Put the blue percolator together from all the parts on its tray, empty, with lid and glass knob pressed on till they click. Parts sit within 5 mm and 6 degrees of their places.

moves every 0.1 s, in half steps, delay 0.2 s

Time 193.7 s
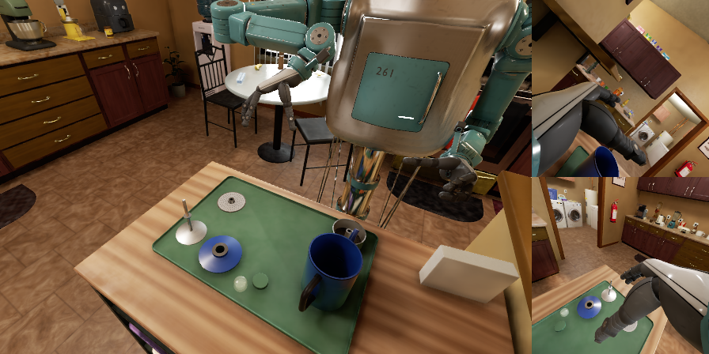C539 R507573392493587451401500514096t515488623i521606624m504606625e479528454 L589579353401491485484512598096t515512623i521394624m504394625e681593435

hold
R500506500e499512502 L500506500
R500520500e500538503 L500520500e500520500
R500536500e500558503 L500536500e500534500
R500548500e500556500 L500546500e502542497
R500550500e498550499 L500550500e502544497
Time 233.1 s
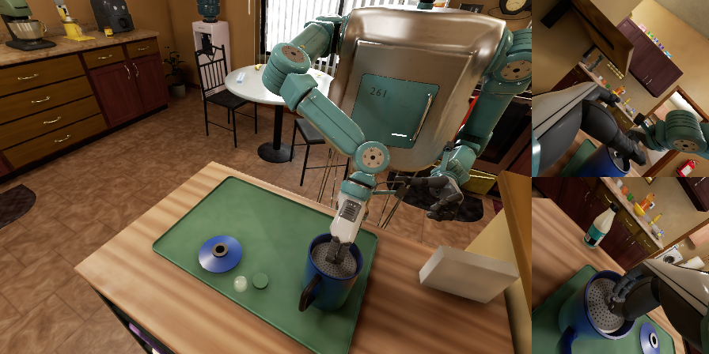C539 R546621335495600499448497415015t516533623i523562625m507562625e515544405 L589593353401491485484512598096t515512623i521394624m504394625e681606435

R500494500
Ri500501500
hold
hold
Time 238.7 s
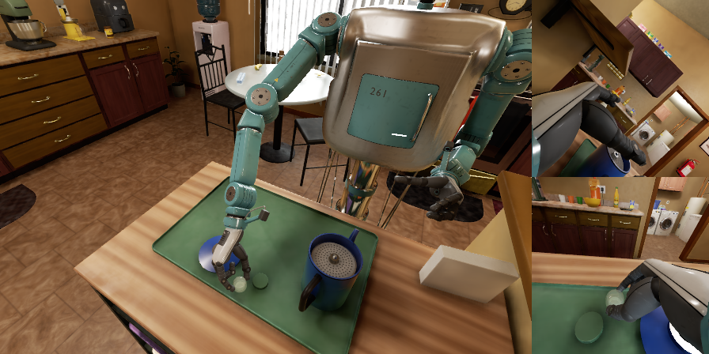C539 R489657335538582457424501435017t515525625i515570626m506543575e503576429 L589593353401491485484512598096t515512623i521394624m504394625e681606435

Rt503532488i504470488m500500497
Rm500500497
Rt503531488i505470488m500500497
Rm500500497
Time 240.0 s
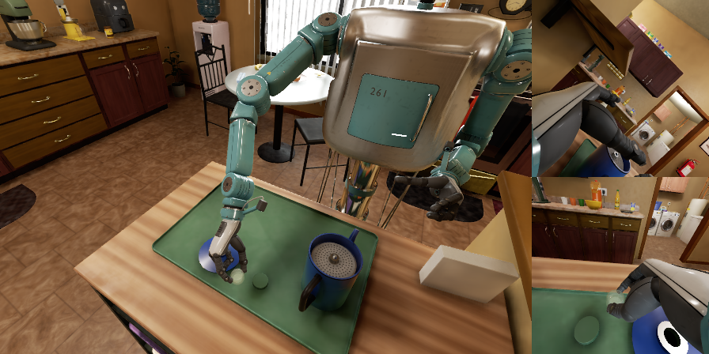C539 R488650337538582457425500434013t515527624i515568625m506543564e496572434 L589593353401491485484512598096t515512623i521394624m504394625e681606435

R450494575500494500500
R453504572498494499500
R464516558
R475522539501496498500
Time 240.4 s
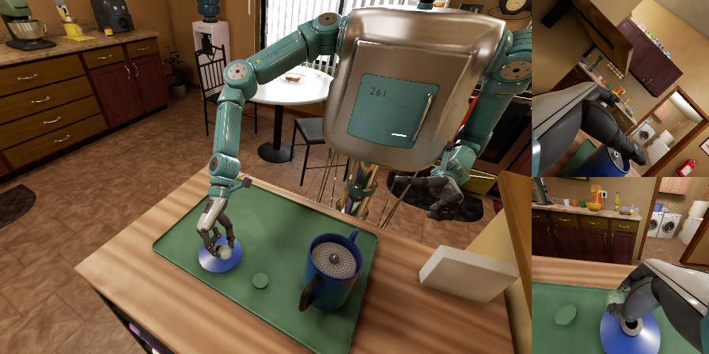C539 R478644353539582458427500431014t515527624i515568625m506544563e486566448 L589593353401491485484512598096t515512623i521394624m504394625e681606435

R490516520
hold
hold
R500500500
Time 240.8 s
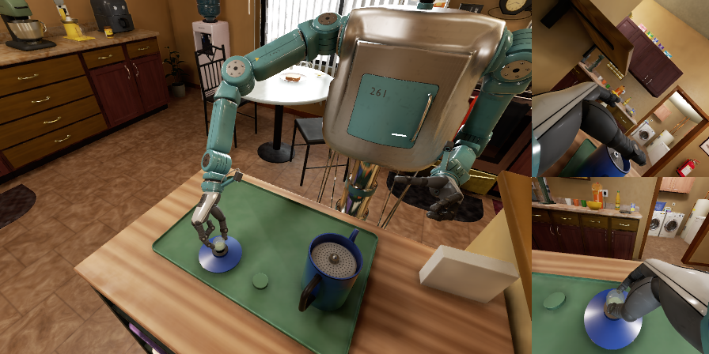C539 R473647360541582459429501430014t515527624i515568625m506544563e484564451 L589593353401491485484512598096t515512623i521394624m504394625e681606435

hold
R500504500
R500510500
R500514500
R500512500
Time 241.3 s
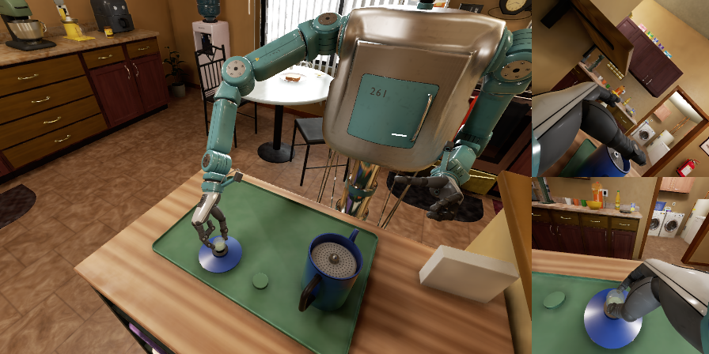C539 R473648360541582460429501430014t515527624i515568625m506544563e484564451 L589593353401491485484512598096t515512623i521394624m504394625e681606435

R500508500
R500506500
R500506500
hold
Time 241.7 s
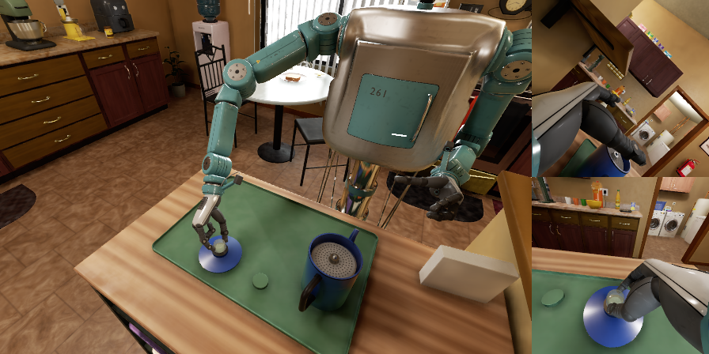C539 R473650360541582460429501430014t515527624i515568625m506544563e485566450 L589593353401491485484512598096t515512623i521394624m504394625e681606435

Rt502530488i505469488m500501500
hold
hold
R500506500
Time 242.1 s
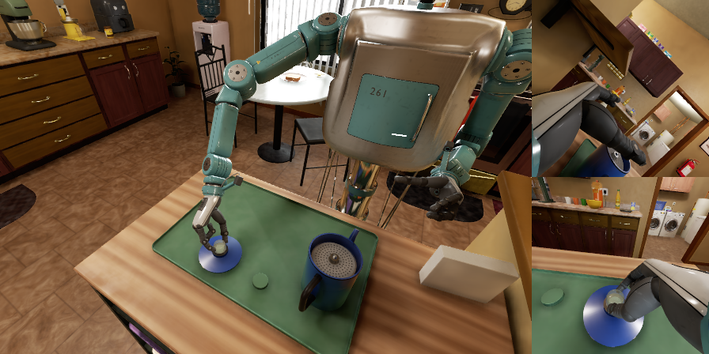C539 R473651360541582460429501430014t515528624i517568625m506545563e486566450 L589593353401491485484512598096t515512623i521394624m504394625e681606435

R500512500
R500514500
R500518500t507529489
R500522500
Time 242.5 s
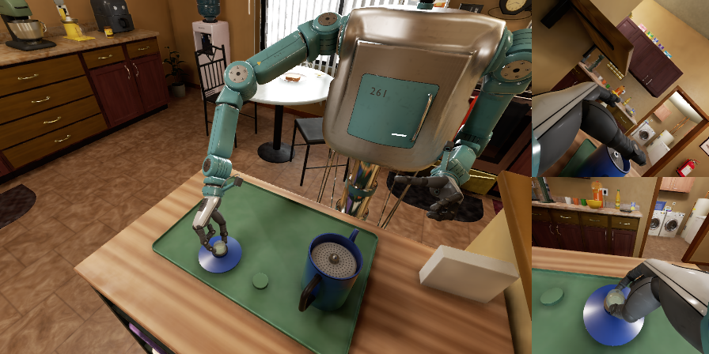C539 R473652360541582459429500430014t512528624i519568625m506545563e486567449 L589593353401491485484512598096t515512623i521394624m504394625e681606435

R502524501
R502524501502500501500
hold
hold
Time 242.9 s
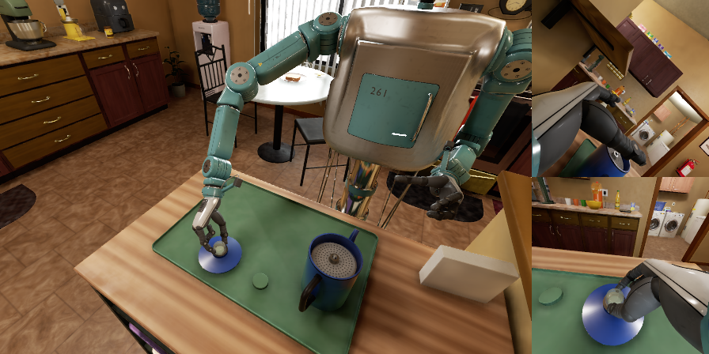C539 R473653360541581459429500430014t516528624i519568625m506545563e487568448 L589593353401491485484512598096t515512623i521394624m504394625e681606435

R503496500
R503466500502498501500
R506424495500494500500
R509394494500490500500
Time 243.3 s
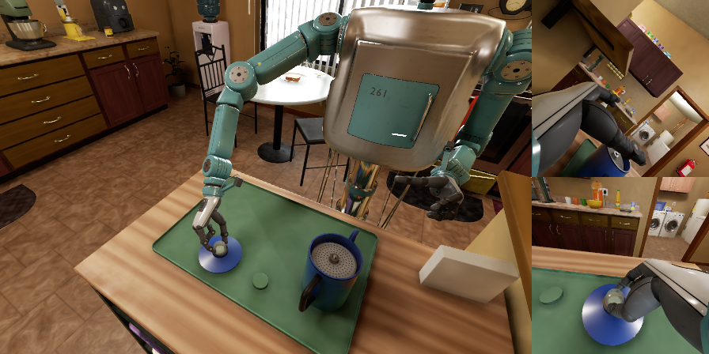C539 R474652360541582460429501429014t515528624i519568626m506545563e486567449 L589593353401492485484512598096t515512623i521394624m504394625e681606435

R520386493500488500500
R532392491500488500500
R548402486501488498500
R563414480501488498500
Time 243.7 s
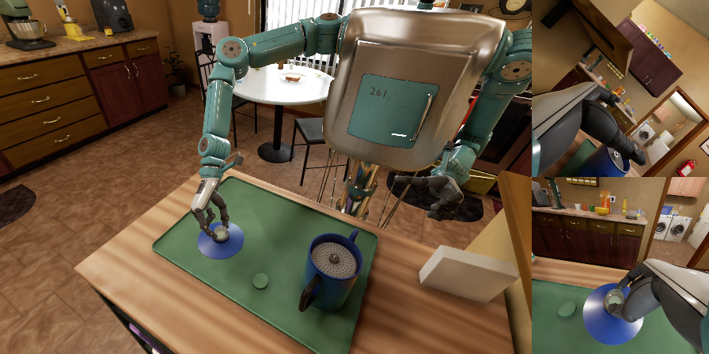C539 R476633359543582462434500425014t514528624i519568626m506545563e480551452 L589593353401491485484512598096t515512623i521394624m504394625e681606435

R580430470500488500500t505530488
R593446467500488500500
R599462465500488500500
R602474465500488500500
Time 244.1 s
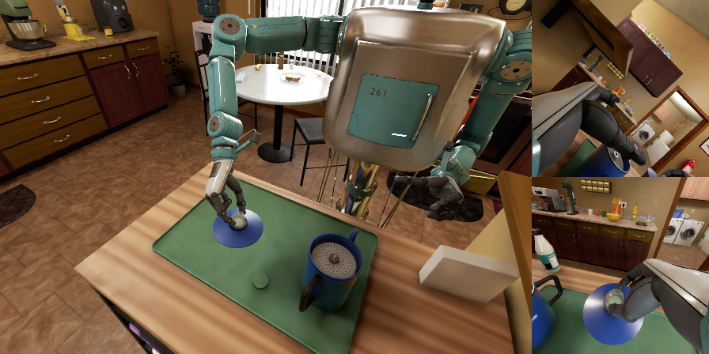C539 R491614354546582466441500419014t514528624i519568626m506545563e478538452 L589593353401491485484512598096t515512623i521394624m504394625e681606435

R606480463500486500500
R606480463500486497500
R605482461500488497500t507530488e523500447
R605484464500488500500e529500439
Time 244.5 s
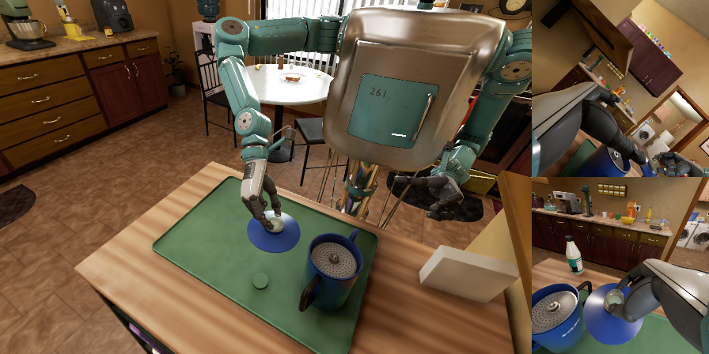C539 R510609347548582470447500415014t514528624i519568626m506545563e480538445 L589593353401491485484512598096t515512623i521394624m504394625e681606435

R606488463499488502500e534506435
R601498463500488500500
R580516470498490499500
R552530481498492499500
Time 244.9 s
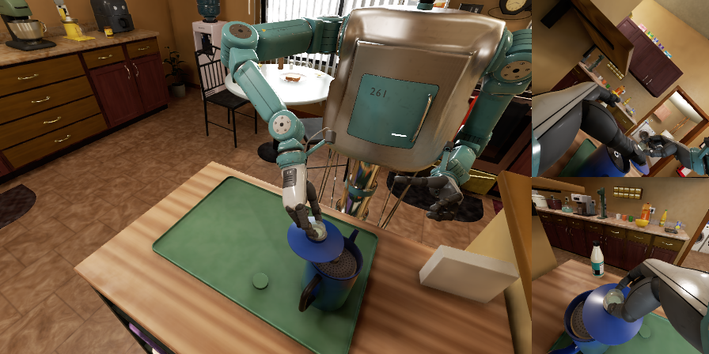C539 R535606339552582475456500410014t515528624i519568626m506545563e486539433 L589593353401491485484512598096t515512623i521394624m504394625e681607435

R526524492
hold
hold
hold
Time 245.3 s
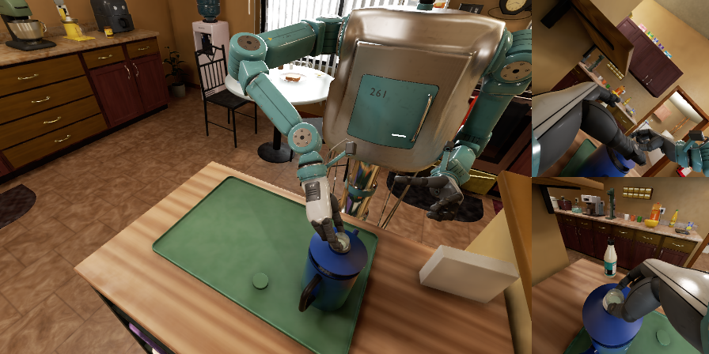C539 R545610335553582477460500408014t515528624i519568626m506545563e492544425 L589593353401491485484512598096t515512623i521394624m504394625e681607435

R500502500502500501500
R500508500504500501500
R498514499507500500500
R498514499
R500510500502500501500
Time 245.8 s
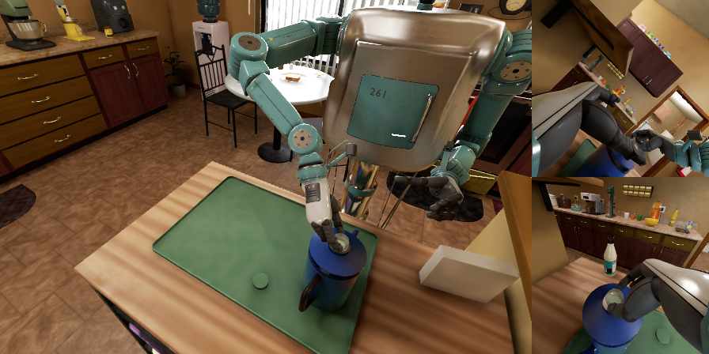C539 R545611335553582478460501408014t515528624i519568626m506545563e492543425 L589593353401491485484512598096t515512623i521394624m504394625e681607435

R499508502
R499506502
R500504500
hold
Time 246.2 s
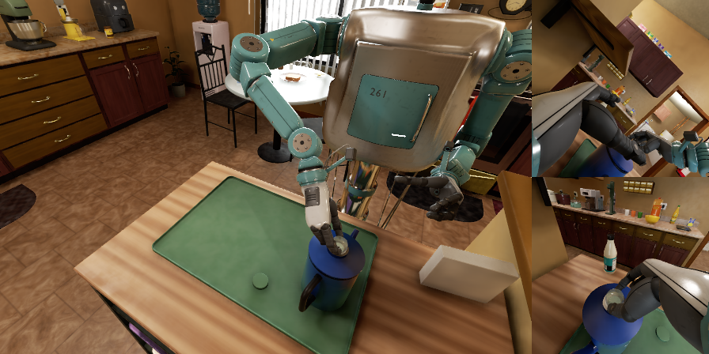C539 R545613335552583480460503408014t515528624i519568626m506545563e493544423 L589593353401491485484512598096t515512623i521394624m504394625e681607435

hold
hold
R500506500
R500512500
R500514500
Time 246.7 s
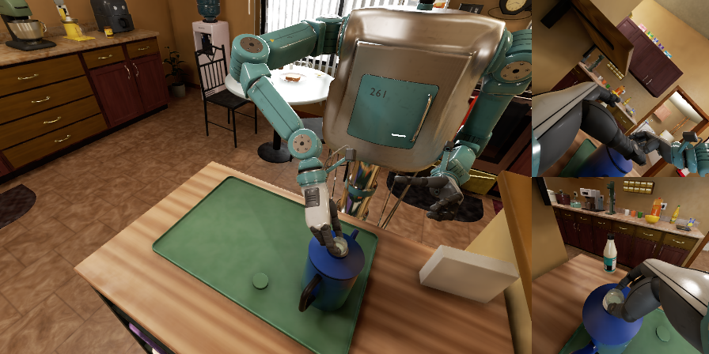C539 R545614335552583480460503408014t515528624i519568626m506545563e493544423 L589593353401491485484512598096t515512623i521394624m504394625e681607435

R499516502
R500520500
R500524500
R502524501
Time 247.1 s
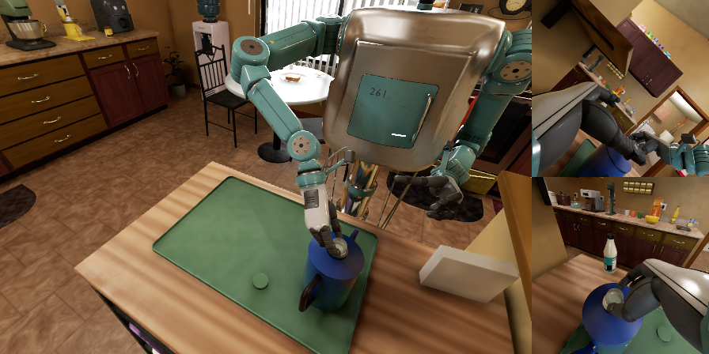C539 R545615335553582479461502408014t516528624i519568625m506545563e493546424 L589593353401491485484512598096t515512623i521394624m504394625e681607435

Rt502530488
R502524501
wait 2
R502512501
R502504501
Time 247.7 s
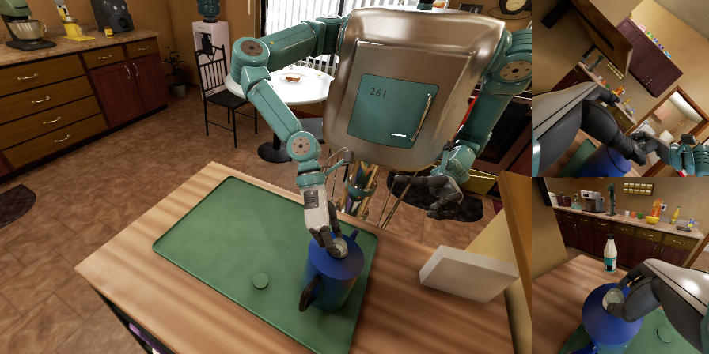C539 R545615335553582479461502408014t516528624i519568625m506545563e493546424 L589593353401491485484512598096t515512623i521394624m504394625e681607435

R502504501
hold
R499504502
hold
hold
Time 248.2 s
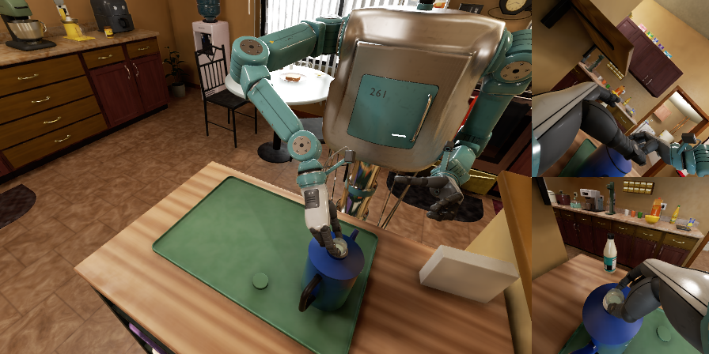C539 R545615335553583480460503408014t515528624i519568625m506545563e493545424 L589593353401491485484512598096t515512623i521394624m504394625e681607435

R500500500500500500500
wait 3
Rt502519495i500481494
Rt501503499i500497499
Rt500499500i500501500
Rt500499500i501501500
Rt500499500i501501500
Rt500498500i500502500
Rt500490500i499508500m500499503
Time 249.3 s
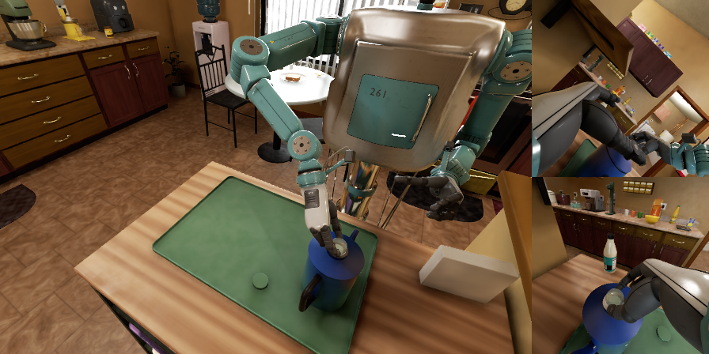C539 R545614335552583480460503408018t515525624i519571626m506545563e493545424 L589593353401491485484512598096t515512623i521394624m504394625e681607435

Rt500489500i497509500m500500506
Rt500492500i497506500m500500506
Ri498501500m500500506
Rt500500501i499499500m500499505
Rm500499504
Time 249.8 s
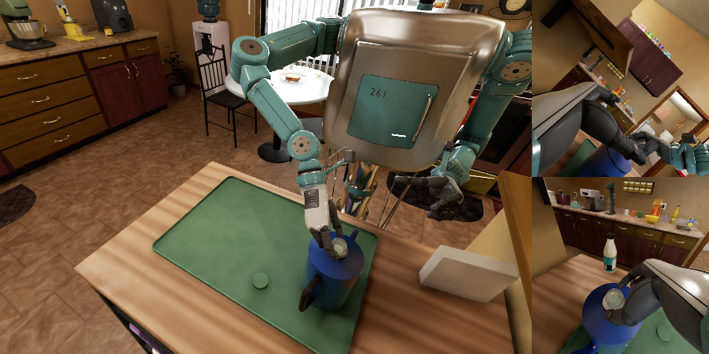C539 R545615335552583480460503408030t515516624i517579626m506545567e493545424 L589593353401491485484512598096t515512623i521394624m504394625e681607435

hold
hold
R493480502t500496500i499504500
R484456508t500490500i499510500
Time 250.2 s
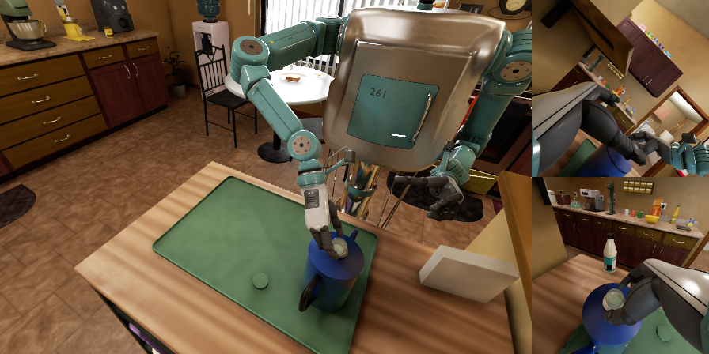C539 R545615335553583480460503408031t515515625i516578626m506544574e493545424 L589593353401491485484512598096t515512623i521394624m504394625e681607435

R470434513t501485500i500514500
R464420515i500511500
R455414516t500493499
R454418518
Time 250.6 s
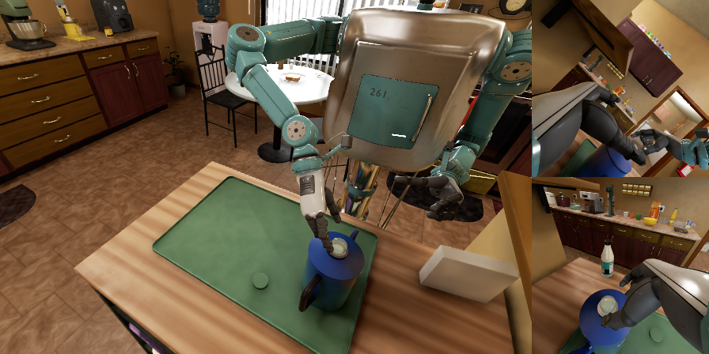C539 R540604337552583479460502408048t515504625i515590626m506544574e491539426 L589593353401491485484512598096t515512623i521394624m504394625e681607435

R461432515e490432533
R472448511e497450520
R484472505
hold
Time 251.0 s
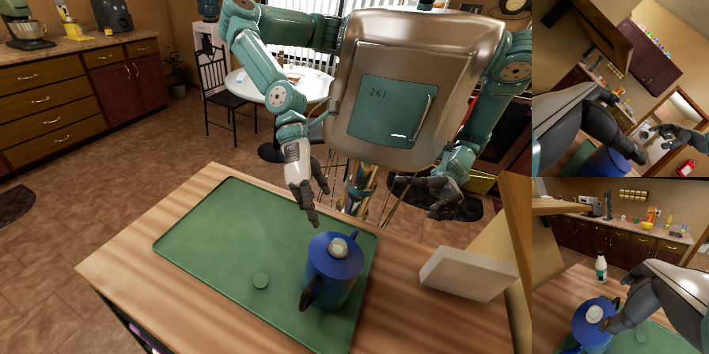C539 R532588340552583479460502408054t515500624i515594626m506544574e487524434 L589593353401491485484512598096t515512623i521394624m504394625e681607435

hold
R500500500
hold
hold
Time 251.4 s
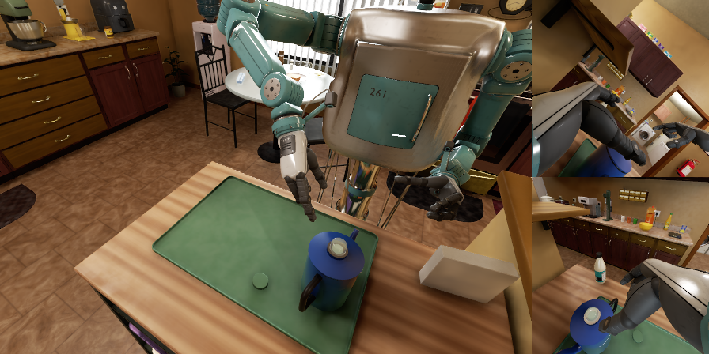C539 R530586341553583480460503408054t515499624i515594626m506544574e487521435 L589593353401491485484512598096t515512623i521394624m504394625e681607435

hold
hold
hold
hold
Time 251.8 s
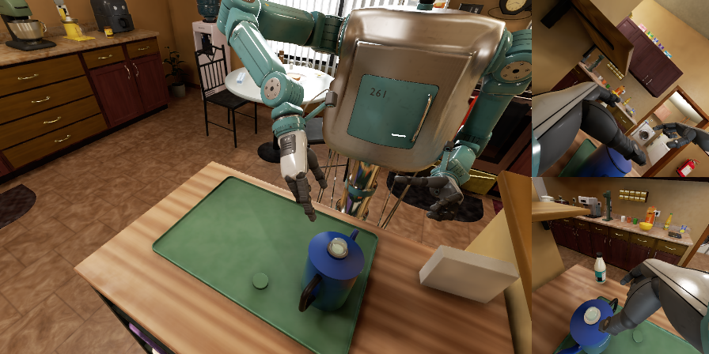C539 R530586341552583480460503408054t515499624i515594626m506544574e487521436 L589593353401491485484512598096t515512623i521394624m504394625e681607435

hold
hold
hold
hold
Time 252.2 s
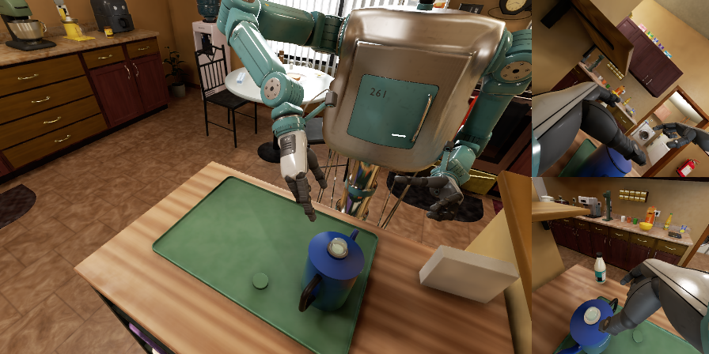C539 R530586341553583480460503408054t515499624i515594626m506544574e487521435 L589593353401491485484512598096t515512623i521394624m504394625e681607435

done
